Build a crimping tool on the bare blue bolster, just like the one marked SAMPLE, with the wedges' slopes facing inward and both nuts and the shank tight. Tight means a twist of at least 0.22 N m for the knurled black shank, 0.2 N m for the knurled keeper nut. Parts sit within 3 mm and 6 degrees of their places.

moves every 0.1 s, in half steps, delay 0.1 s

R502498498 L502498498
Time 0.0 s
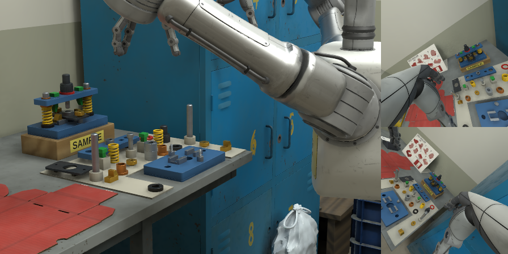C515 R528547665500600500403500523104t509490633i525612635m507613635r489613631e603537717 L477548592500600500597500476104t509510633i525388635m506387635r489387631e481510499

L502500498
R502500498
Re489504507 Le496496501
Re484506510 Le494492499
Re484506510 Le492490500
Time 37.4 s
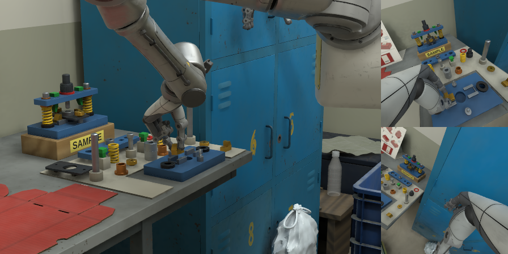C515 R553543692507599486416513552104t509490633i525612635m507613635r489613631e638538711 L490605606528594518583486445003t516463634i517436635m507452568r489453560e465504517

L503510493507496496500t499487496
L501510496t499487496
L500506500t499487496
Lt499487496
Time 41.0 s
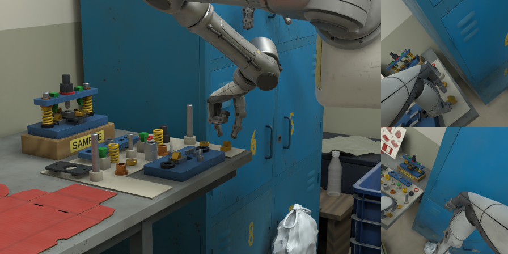C515 R553543692507599486416514552104t509490633i525612635m507613635r489613631e637537711 L523609646500600499579499439013t515470634i516428635m507454578r489457571e488512577

hold
hold
L502498498
hold
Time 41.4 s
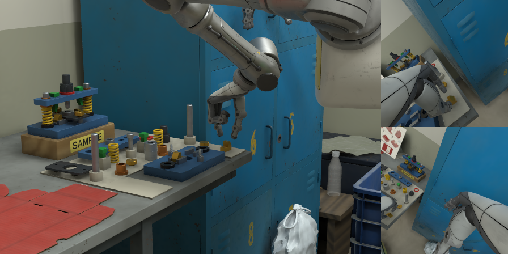C515 R553543692507599486416513552104t509490633i525612635m507613635r489613631e637537711 L523609646500600500579500439013t515470634i516428635m507454580r489457571e488512577

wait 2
Re502504500 L500510498e495528497
L500522498e490554492
L500526498e492554490
L502522498e497542495
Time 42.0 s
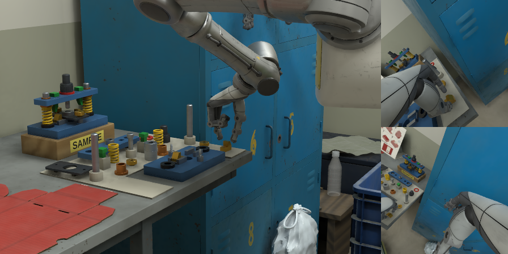C515 R553543692507599486416513552104t509490633i525612635m507613635r489613631e637537711 L523612646500600500579500439013t515470634i516428635m507454580r489457571e487517576

Le500526498
L502502498
hold
Lt500498500i500501500
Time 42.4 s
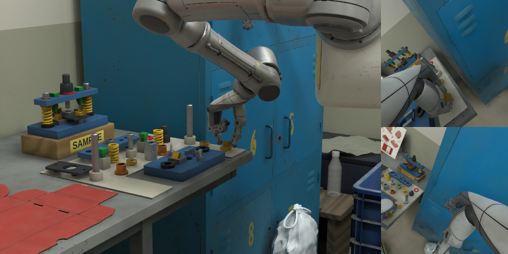C515 R553543692507599486416513552104t509490633i525612635m507613635r489613631e637537711 L523614646500600500579500439013t515470634i516428635m507454580r489457571e486523574

Lt501495500i501505500
hold
Lt501496500i500505500
Lt501496500i500505500
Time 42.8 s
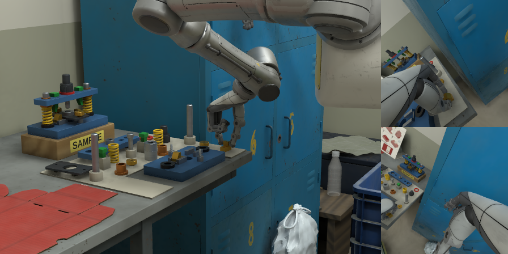C515 R553543692507599486416513552104t509490633i525612635m507613635r489613631e637537711 L523614646500600500579500439006t516465634i517433635m507453580r489457571e486523574

Li500505500
Lt500501500i500501500
Lt500495498i501505498m500500499r500500499
Lt501489496i502510496m500500497r500500497
